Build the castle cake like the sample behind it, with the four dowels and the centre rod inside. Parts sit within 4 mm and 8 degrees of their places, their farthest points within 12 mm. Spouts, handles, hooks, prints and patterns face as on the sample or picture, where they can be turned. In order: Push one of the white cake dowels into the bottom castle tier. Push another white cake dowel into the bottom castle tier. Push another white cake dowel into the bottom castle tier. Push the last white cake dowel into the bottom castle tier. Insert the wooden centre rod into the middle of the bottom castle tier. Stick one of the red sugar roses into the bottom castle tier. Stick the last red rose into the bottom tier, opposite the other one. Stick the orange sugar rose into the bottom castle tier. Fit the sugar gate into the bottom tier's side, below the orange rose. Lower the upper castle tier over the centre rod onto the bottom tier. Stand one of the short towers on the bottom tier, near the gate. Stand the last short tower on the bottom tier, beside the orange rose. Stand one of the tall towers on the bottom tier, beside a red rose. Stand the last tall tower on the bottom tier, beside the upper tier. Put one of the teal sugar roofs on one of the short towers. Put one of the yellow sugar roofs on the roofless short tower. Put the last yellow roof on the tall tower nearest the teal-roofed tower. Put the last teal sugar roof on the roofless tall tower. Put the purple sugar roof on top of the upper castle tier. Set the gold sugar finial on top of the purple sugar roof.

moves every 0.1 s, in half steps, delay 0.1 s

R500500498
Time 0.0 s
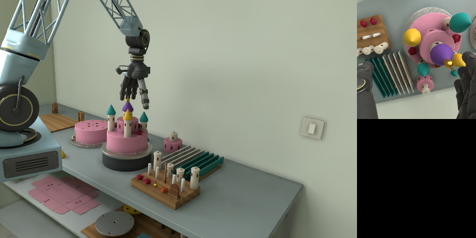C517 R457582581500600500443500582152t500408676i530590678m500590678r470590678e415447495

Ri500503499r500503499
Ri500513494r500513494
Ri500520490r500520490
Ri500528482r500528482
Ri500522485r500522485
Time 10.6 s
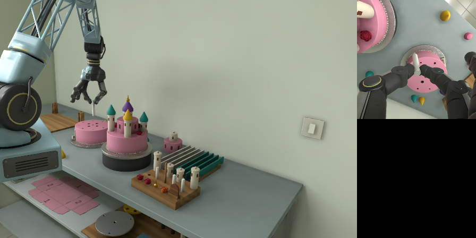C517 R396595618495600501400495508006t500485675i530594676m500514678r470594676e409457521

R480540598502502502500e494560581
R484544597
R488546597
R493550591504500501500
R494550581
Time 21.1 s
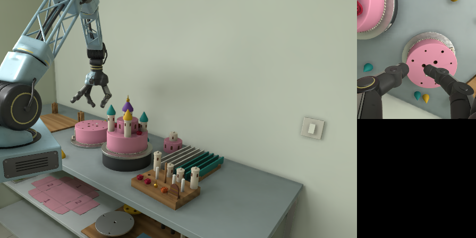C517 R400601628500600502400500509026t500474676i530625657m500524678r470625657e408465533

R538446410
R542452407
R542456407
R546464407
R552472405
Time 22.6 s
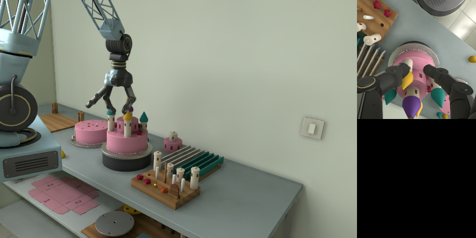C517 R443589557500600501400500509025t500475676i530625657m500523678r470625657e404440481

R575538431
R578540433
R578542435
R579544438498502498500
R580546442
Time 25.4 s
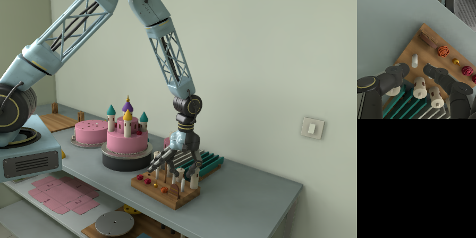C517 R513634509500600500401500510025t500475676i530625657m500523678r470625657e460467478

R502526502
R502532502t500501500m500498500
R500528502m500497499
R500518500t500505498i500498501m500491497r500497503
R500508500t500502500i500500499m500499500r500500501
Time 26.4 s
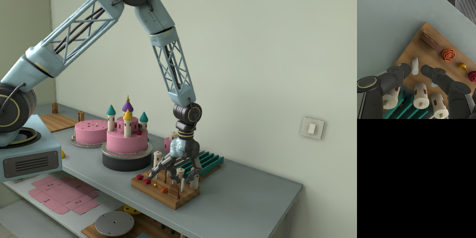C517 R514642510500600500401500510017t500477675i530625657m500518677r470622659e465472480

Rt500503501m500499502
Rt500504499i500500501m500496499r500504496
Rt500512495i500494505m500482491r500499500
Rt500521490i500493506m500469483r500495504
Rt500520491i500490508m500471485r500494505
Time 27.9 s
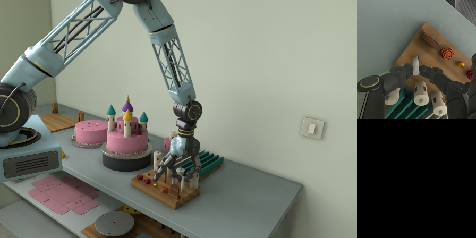C517 R514639510500600500401500510006t500483674i530604673m500512676r470607671e463470479

R478422505i500500499
R457420509i500496502r500494503
R433424514i500495502r500495503e421446492
R418432517500500502500i500494503r500495502e414446498
R408442521
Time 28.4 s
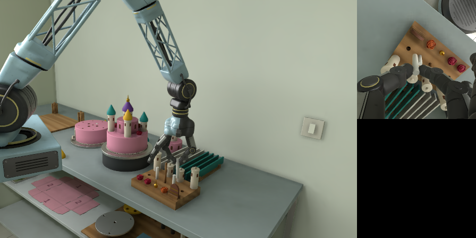C517 R503617512501600500401501510006t500483674i530600674m500512676r470599675e441453475

R405450526i500495502
R402458529r500498501
R399462534
R400466537
R400470541
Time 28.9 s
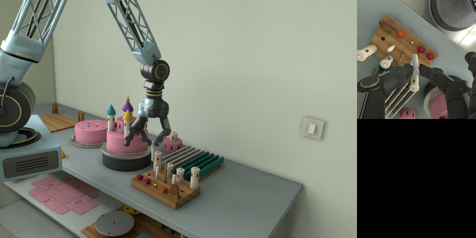C517 R479606519501600500401501510006t500483674i530594676m500512676r470595676e423445474

R401474545
R402476549501500504500
R405478555
R408480560
R409482564
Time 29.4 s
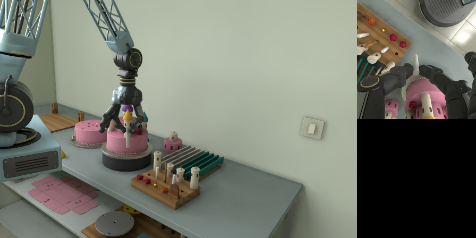C517 R453598531500600500401500510006t500483674i530594676m500512676r470595676e406439474

R412482569
R418484575
R420488578501498504500
R424492583
R428494587
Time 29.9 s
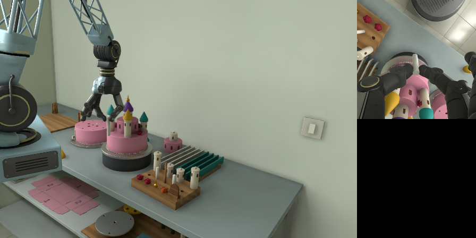C517 R429594550499600500400499510006t500483674i530594676m500512676r470595676e399439478

R433496590
R436498593
R442502596
R447506599503500504500
R452510602
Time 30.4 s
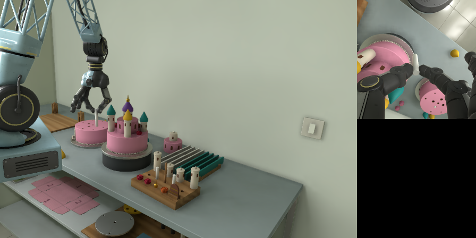C517 R411593574499600500400499510006t500483674i530594676m500512676r470595676e403443492

R456512603
R463516604
R466520603e507542584
R473526604e504546585
R475528605
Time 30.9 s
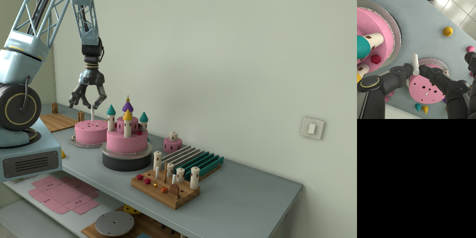C517 R399598605497600500401497510006t500483674i530594676m500512676r470595676e408455519

R479532605
R483536604502500502500
R487538603
R491540602
R493542593
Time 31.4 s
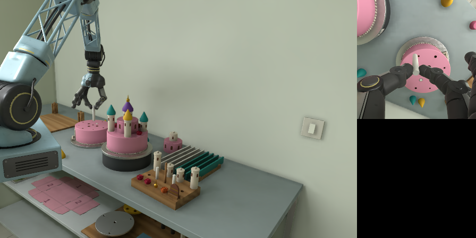C517 R394606630496600500401496510006t500483674i530594676m500512676r470595676e409469537

R496542578
R499536551
R503526524
R501512506
hold
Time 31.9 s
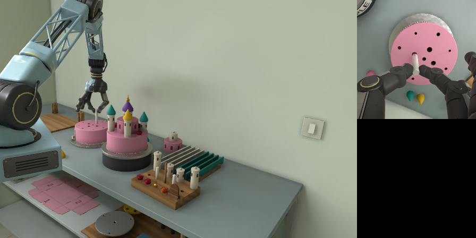C517 R392616648496600500401496510006t500483674i530594676m500512676r470595676e409484552

hold
R502500500
hold
hold
hold
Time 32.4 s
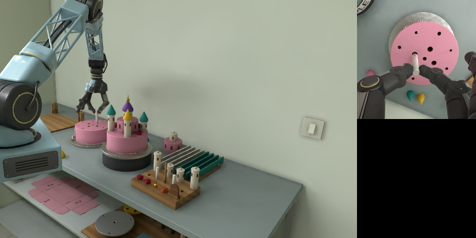C517 R392617648497600501401496510006t500483674i530594676m500512676r470595676e409484552

R502498500
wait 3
R500506498
R500512498
R500514500500500502500
R500512500
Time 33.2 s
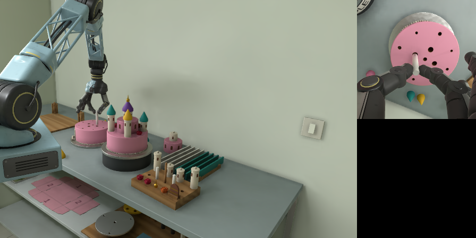C517 R393618648496600501401496510006t500483674i530594676m500512676r470595676e409484552

R502512500
R500512500
hold
hold
hold
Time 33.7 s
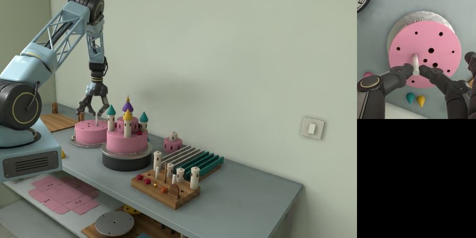C517 R393621648496600501401496510006t500483674i530594676m500512676r470595676e410486553

R500514498
R500526498
R500536500
R500542500
R502544500
R502544500
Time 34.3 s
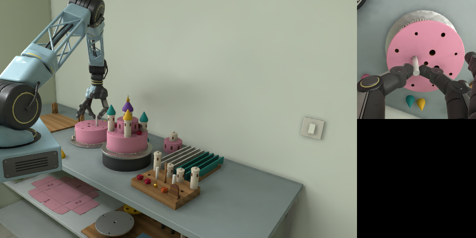C517 R392626648496600501401496510006t500483674i530594676m500513676r470595676e410489555

R500540500
R500536498
R502524498
hold
hold
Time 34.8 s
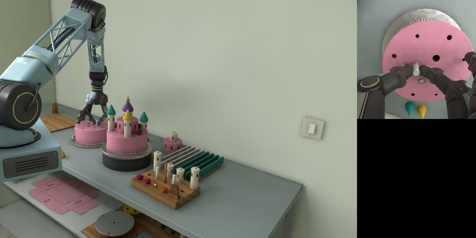C517 R393634648496600501401496510006t500483674i530594676m500513676r470595676e410493558

hold
R500504498t500509496m500485494
R500502500t500501500m500499500
Rt500499500m500501500
hold
Rt500499500
Rm500500499
R500494498
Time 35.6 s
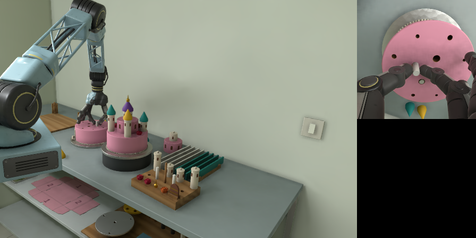C517 R393634648496600501401496510011t500481675i530594676m500515677r470595676e410493558

R500486498
R500474500m500499500
R500466500t500501499
R500470500
R502482498t500499501i500531480m500503502r500530480
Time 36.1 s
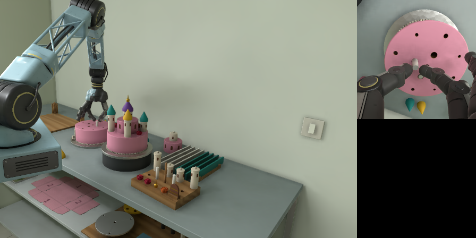C517 R392628648496600501401496510010t500481674i530594676m500514676r470595676e410490556

R506488499499500494500t500501502m500499502
R510492500498500492500i500525483r500525483
R506494501499500494500t500503501m500497500
Rt500501500
Rt500504498i500498501m500493497r500498502
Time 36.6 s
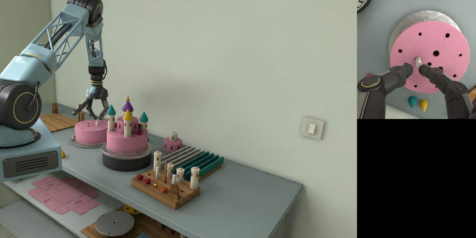C517 R394626648500600500400500510008t500482676i530624657m500514678r470625657e408488555

R500500498t500502500i500501500m500499500r500499500
Rt500505500m500496500
Rt500503501r500501499
Rt500504501m500497501
Rt500505500m500497500
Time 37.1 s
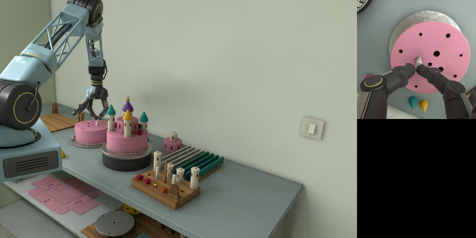C517 R394626648500600500400500510000t500486676i530625657m500509678r470620661e408488555

R500508500t500504498i500499501m500495498r500503497
R500516500t500512495i500494505m500483492r500499500
R500524500t500513494i500493506m500479490r500493506
R500528498t500507497i500492506m500489495r500488509
R502536498t500502499i500492506m500497499
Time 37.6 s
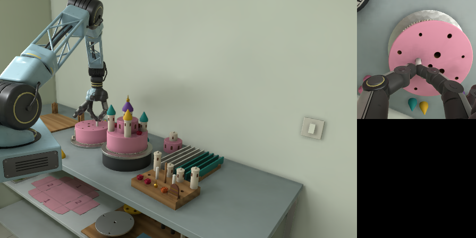C517 R394629648500600500400500510000t500489676i530618662m500507677r470615666e408490557

R502542500i500492506m500498500r500497502
R500540500t500502499i500492505
R500530498t500502499i500494504m500498500
R500520498i500497502
Rt500501499i500501500m500499500r500501499
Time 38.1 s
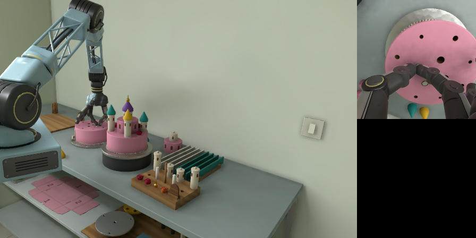C517 R394635648500600501400500510000t500488675i530609669m500507677r470611668e408493559

Rr500501499
Rt500508496i500502499m500488494r500501499
R502512498t500511494i500500499m500483491r500500499
R502502498t500506497i500503498m500490495r500503498
R499486496t500498500i500510493m500502500r500509493
R498464488t500489501i500514490m500513502r500512491
R497444476t500485501i500511491m500518502r500510492
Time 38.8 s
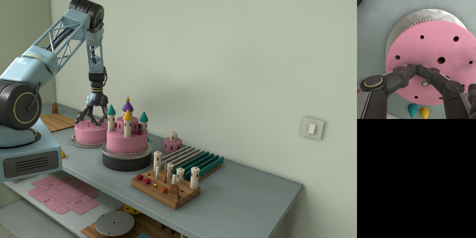C517 R394634648500600500400500510000t500487674i530617664m500508676r470617663e408491557

R496438450t500485501m500517502
R495442426t500491501m500509501e492426440
R497446409
R498452400t500499500i500503497
R501458398498498500500t500501500m500499500
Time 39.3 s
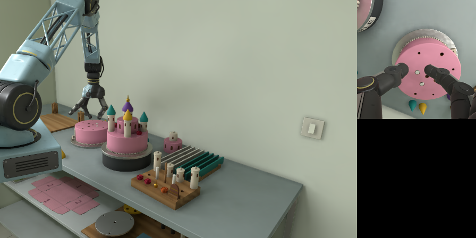C517 R393618630500600501400500510029t500473676i530623659m500525678r470625657e407472541

R505462397
R509464396
R515470395498498500500t500501500m500499500
R519478396
R525484395t500501501m500499500
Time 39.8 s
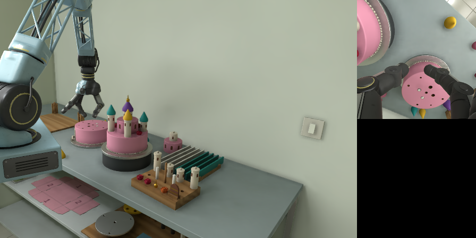C517 R395609602500600501400500508027t500474676i530622659m500524678r470625657e406455519

R534490397496498501500
R540498398t500501500
R547508402498498500500
R552516407
R559524412498498500500
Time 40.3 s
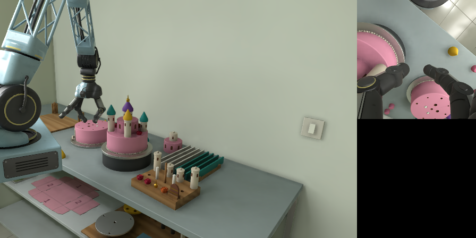C517 R405609575500600501400500506025t500475676i530622659m500523678r470625657e407447502

R564532417
R572534424498498498500
R575532429
R580530434500498500500
R585528439500498500500e540508486
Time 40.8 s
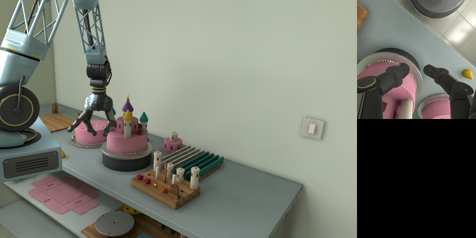C517 R424617554500600500400500504025t500475676i530622659m500523678r470625657e416448496

R590526444e543510489
R592524450
R597524457500498498500
R602522460
R603520466
